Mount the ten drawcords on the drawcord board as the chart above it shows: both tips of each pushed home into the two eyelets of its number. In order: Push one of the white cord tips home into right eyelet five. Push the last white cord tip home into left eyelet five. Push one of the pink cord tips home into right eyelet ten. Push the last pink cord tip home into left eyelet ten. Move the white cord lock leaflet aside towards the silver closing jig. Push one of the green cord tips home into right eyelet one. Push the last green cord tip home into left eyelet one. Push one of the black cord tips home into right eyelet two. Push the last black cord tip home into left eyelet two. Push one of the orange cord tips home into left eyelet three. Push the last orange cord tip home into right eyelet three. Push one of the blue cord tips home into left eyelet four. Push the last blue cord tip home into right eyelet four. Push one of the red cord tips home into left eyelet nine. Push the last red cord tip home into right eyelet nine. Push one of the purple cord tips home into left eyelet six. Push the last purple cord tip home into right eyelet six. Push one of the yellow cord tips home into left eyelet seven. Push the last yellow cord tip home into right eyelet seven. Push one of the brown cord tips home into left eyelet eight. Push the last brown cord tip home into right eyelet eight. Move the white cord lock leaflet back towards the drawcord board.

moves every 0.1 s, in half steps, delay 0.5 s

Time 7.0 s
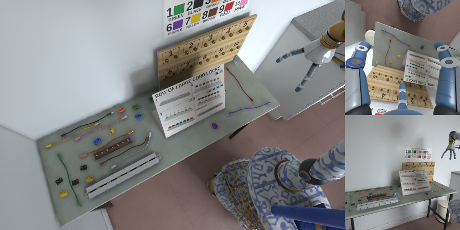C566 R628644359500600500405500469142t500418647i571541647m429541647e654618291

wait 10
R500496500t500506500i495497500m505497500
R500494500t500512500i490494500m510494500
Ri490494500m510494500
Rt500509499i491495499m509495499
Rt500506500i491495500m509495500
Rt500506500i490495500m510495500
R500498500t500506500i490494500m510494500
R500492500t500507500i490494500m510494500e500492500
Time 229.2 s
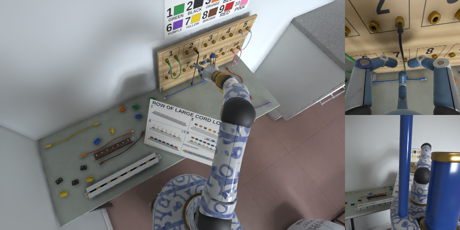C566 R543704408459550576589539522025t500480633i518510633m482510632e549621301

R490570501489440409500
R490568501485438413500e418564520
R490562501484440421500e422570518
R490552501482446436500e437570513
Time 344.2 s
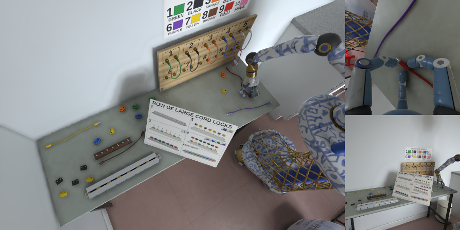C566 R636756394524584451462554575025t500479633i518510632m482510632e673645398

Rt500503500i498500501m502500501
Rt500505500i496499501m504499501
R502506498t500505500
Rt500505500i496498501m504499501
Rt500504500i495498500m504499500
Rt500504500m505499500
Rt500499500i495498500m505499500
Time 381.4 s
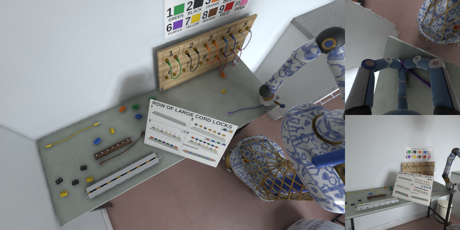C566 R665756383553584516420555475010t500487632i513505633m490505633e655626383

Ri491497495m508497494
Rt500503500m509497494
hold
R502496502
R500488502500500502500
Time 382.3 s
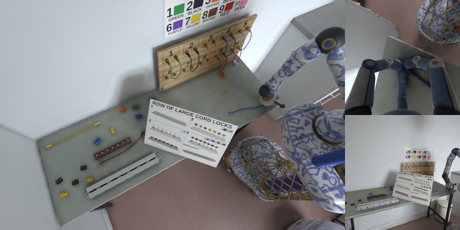C566 R665756383553584516420555475007t500491630i512505632m489505633e655626383

R494484499496500513500
Rm511498492
Rt500500501
hold
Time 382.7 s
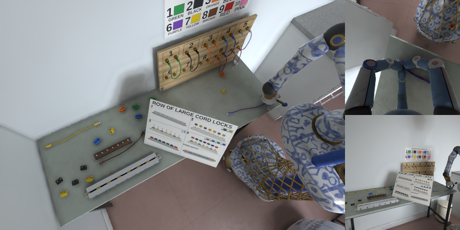C566 R663750383545588514415547474006t500491630i512505632m489505633e663616381

R500496500
R496488499500498502500
R490474497501496504500
R479448493503494506500t500499501
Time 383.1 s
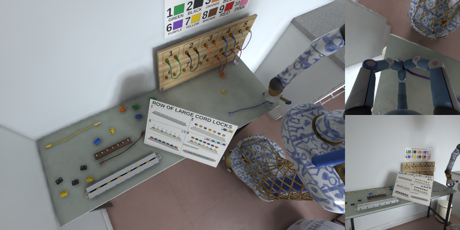C566 R662747382538592512412540473007t500491630i512505633m489505633e666613380

R470422490503490508500e540440456
R462402487503488510500t500499502i489499493
R456392486504486512500
R447390484506482513500
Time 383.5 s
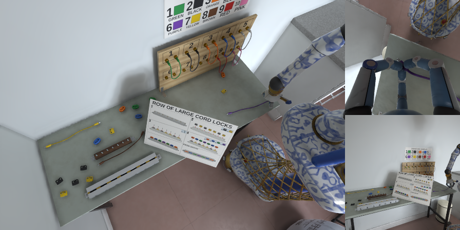C566 R662745382537592512412539472007t500491630i512505633m489505633e668610379

R438396479508478515500
R428404476511476517500
R420412475511472519500
R411416475513470520500
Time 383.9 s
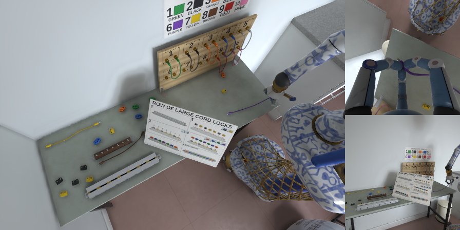C566 R655728380530594517412534467007t500490631i512505633m489505633e677596366

R409420473515470520500
R418430476517472518500
R430440480516476516500
R449456485512484510500m512498492
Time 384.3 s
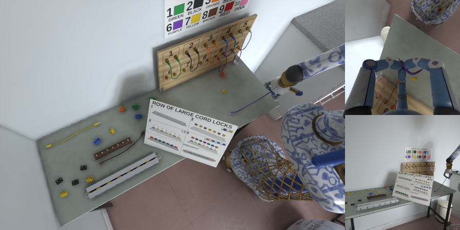C566 R640707376515595528415527454007t500490632i512505633m489505633e685585347

R468472491507490507500
R485488496
hold
hold
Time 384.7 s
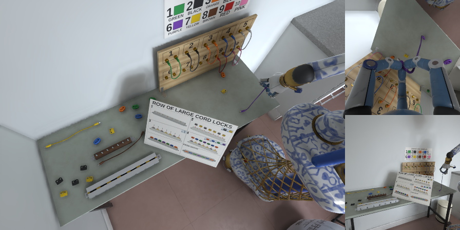C566 R622691371495592540423522440007t500490632i512505633m489505633e688582335

R500500502
hold
hold
B500502500
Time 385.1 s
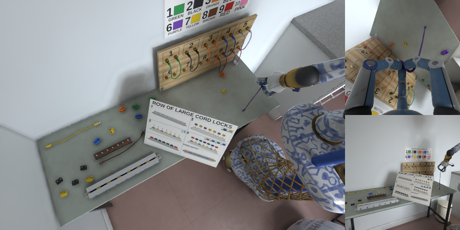C566 R616686369489589543426521436007t500490632i512505633m489505633e688582333

B501508500
B502517500
B503526500
B503533500
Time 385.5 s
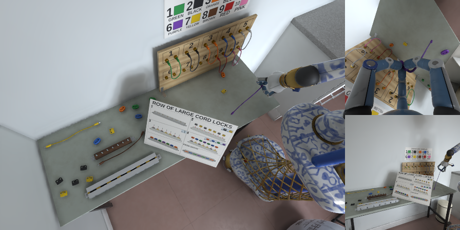C566 R616686370489589543426521436007t500490632i512505633m489505633e688582333

B504539500
B504544500
B505548500
B505549499
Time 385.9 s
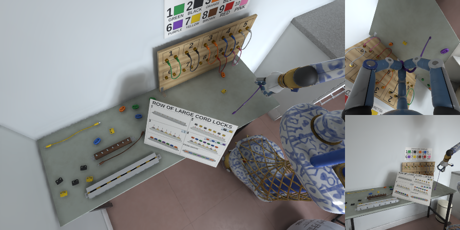C566 R611686369488590543426521436007t500490632i512505633m489505633e682582332

Ri488499492 B505549499
B504547500
B504543500
B504537500
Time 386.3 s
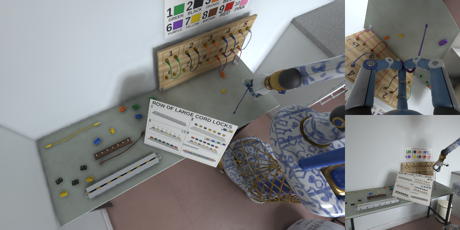C566 R594686365489590543426521436007t500490632i512505633m489505633e664582328

Rt500499501 B503530500
B502522500
B501513500
hold
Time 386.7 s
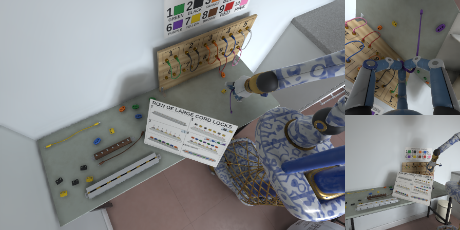C566 R574686361489590543426521436007t500490632i512505633m489505633e645582324

hold
hold
hold
Rm511499492
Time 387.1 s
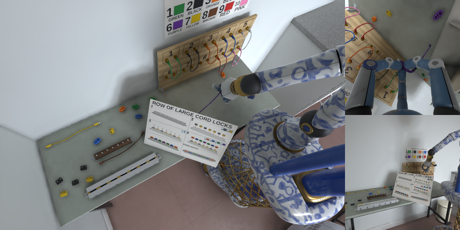C566 R563686359489589543426521436008t500490632i512505633m489505633e635582322

hold
R503500506502496498500
R506500513503488495500
R512500529507474493500
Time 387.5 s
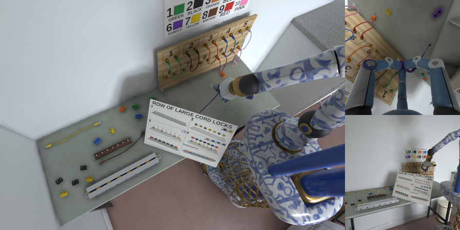C566 R563686359489590543426521436008t500489632i512505633m489505633e635582322

R519498544510460486500
R525498563515442480500
R532498580521428475500
R535498590526422472500
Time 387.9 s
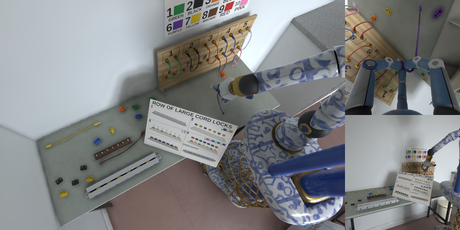C566 R563686360489589544428523435008t500489632i511506632m489505632e636582322

R538498591532420469500
R529502585532424467500
R517506572530434469500
R493516550525450478500i489498493
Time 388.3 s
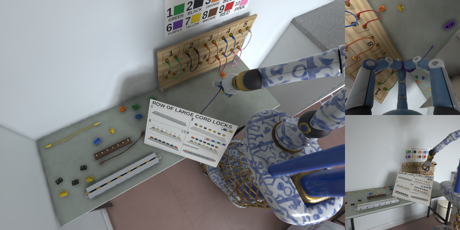C566 R567686371483587546457536417008t500489632i511506632m489505632e639581319

R469526525518464485500
R443534500511480490500
R425542483505492495500
R415548472502498500500
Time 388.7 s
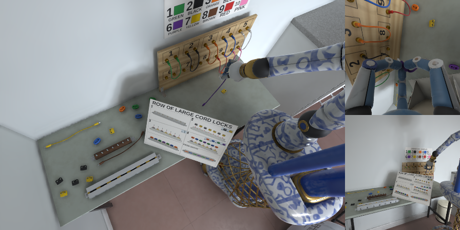C566 R573686389474582551515556419008t500489632i511506632m489505632e640581323

R412548468
R412548466
R414550466
R414550466e426558547
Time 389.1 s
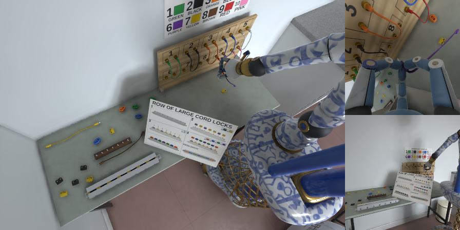C566 R565693393470579553539561431008t500489632i511506632m489505632e634585338

R414550466
R414550466498500500500
R414548466
R416538468500498502500
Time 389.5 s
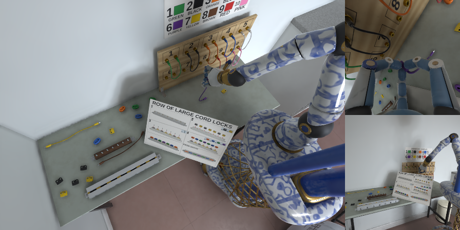C566 R547703386470579554539561431008t500489632i511506632m489505632e619595351

R423526469505498503500
R431504474509500505500
R443480480511500506500
R456466492513498508500
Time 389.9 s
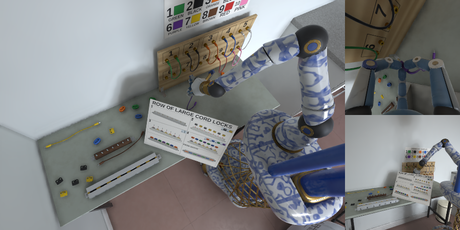C566 R529714379471580553539560431008t500489632i511506632m489505632e603609357

R469466509513498508500
R479482525511500506500e496506503
R486504541507500505500
R491522552
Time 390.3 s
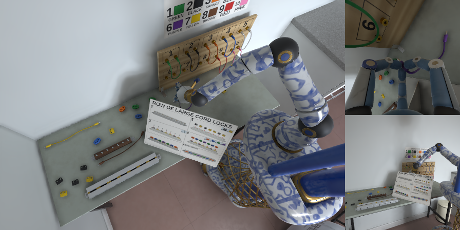C566 R513718373470577556539564433008t500489632i511506632m489505632e592617353

R494532555
R494532553
R493530548
R494524539t500505496i491495494m509495494
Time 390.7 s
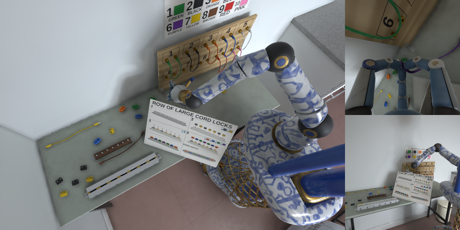C566 R507713376466571562536571439008t500489632i511506632m489505632e590618353

R494516529
R497508519
R497502510i491496494
hold
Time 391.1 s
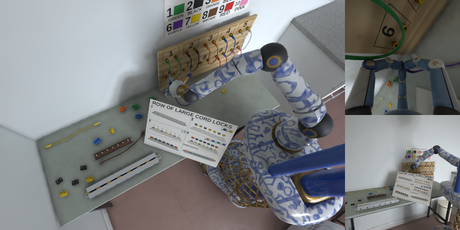C566 R505719387466570562535571439008t500489632i511506632m489506632e589624357

R498500502t500503499
hold
hold
hold
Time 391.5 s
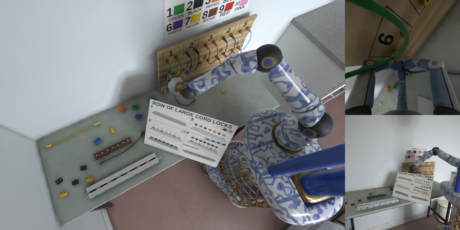C566 R504723393465570562535571439006t500491630i511505633m489505633e588627359

hold
R500500502
R501500506498500498500
R499502510
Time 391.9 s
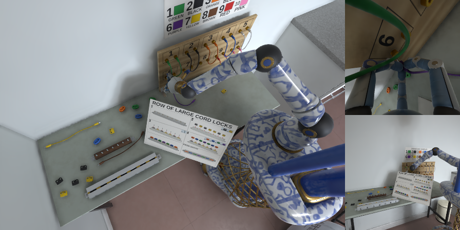C566 R503723393465570562535571440005t500492629i511505633m489505633e588627359

R499502510498498498500
R497502510
R496500511
R493500509
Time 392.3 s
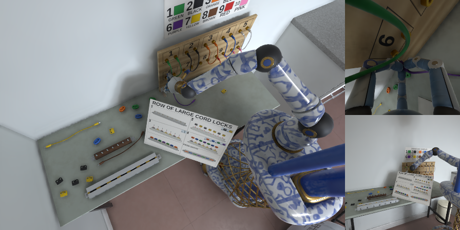C566 R503723394465570562536571439005t500492629i511505633m489505633e588627359

R495498509
R496498511
R496498511
Rm510496493
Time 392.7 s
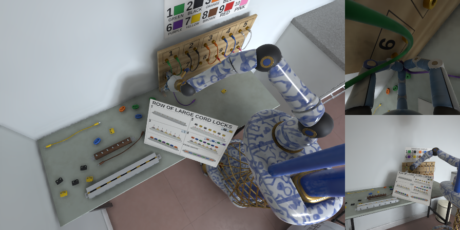C566 R503723396465571561537570439005t500493629i511505633m489505633e588628360

hold
hold
R500498502t500500501m509496494
Rt500496502i496498496m505499496
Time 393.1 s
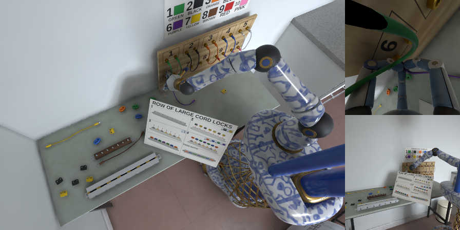C566 R502723397465571561537570439005t500493629i511506633m489505633e588629360

R500500500t500490504i502502499m498503499
Rt500488504i505504500m495505500
R500500500507500503500i506504500m494505500e498504500
R502502498515500508500i505503501e493506495
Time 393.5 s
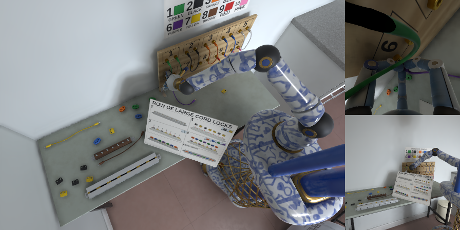C566 R502723397465571561537570439005t500493629i511506633m489505633e588628360

R503504495526502514500i502501500m498501500
R503506493535502519500
R501506492538500523500
R501506494538500523500
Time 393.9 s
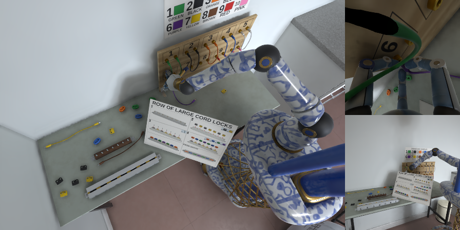C566 R502723397465570562536571440019t500482633i515509632m485509633e588629360

R501504496531500520500
R501504496522500513500t500504500i498499500m502499500
R501502496513500506500t500506500i496498500m504498500
hold
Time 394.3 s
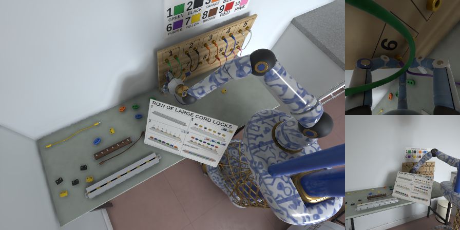C566 R502724397458550576526587457023t500481633i517510632m483510632e583632356

Rt500505500i496498500m504497500
Rt500504500i496498500m504497500
Rt500504500i496498500m504497500
Rt500499500i501500500m504498500
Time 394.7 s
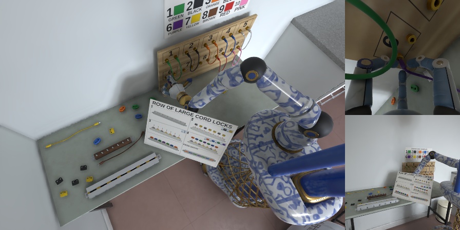C566 R502724396454532583517595472019t500484633i516509632m485509633e579638353

Rt500503498i496497498m503498498
Rt500509494i489493492m511494492
Rt500512492i485491488m514492488
hold
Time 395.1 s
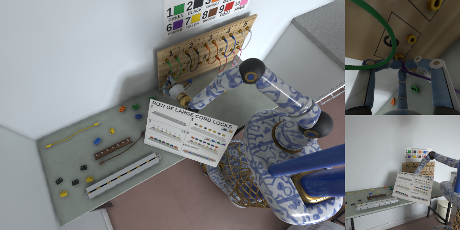C566 R502724396454532583517595473010t500489633i512507633m489506633e579638353

Rt500512492i485491489
Rt500513490i484491487m515492487
Rt500515489i482490485m517491485
Rt500516488i481489484m518491484
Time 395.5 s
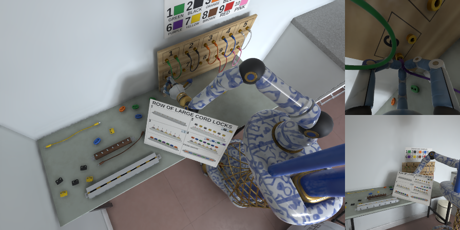C566 R502724396454532583517595473007t500489633i511506632m491505632e579638353

hold
R501504504
R499504508498500498500
R498502512496500499500
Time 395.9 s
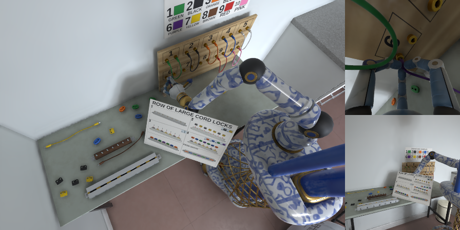C566 R502724396454531583517595473006t500489633i511506632m491504632e579638353

R494502517
R493504521e506506513
R493504523
R493504523
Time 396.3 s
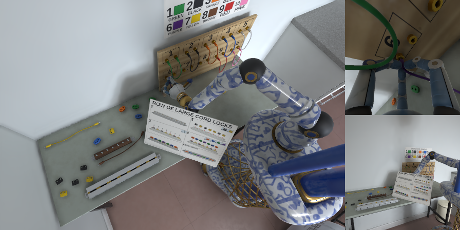C566 R502724396454532583517595473006t500489633i511506632m491504632e579638353

R495506521
hold
hold
hold
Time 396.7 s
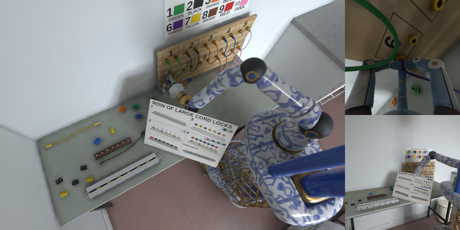C566 R501723397453533582517594472006t500490632i511506632m491505632e580638355

hold
hold
hold
Rt500513491i482489486m517491486
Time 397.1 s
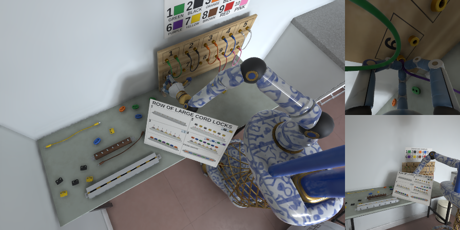C566 R501723398453533582517594472006t500490632i511507632m491505631e580638355

R496504517t500506495i490494492m509495493
R498504514t500495500i501500498m497502499
R497504510t500489502i507503501m492505502
R501504506t500488503i508504502m491506503
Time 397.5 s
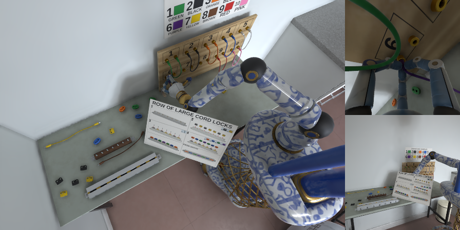C566 R501723398453533582517594472006t500490632i511507632m491505631e580638355

R503502495t500492502m491506503
R506498487t500498500i503502501m496502501
R508498483m499500499
R513500478m501499499
R518502471
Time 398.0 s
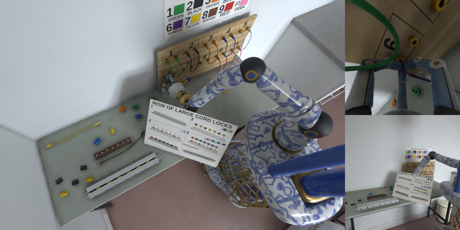C566 R501724399454533582517594472016t500484632i514508631m487507631e580639355

R522510470496500499500
R526522474490502497500
R532536481480506499500
R534546485468514503500e516502526
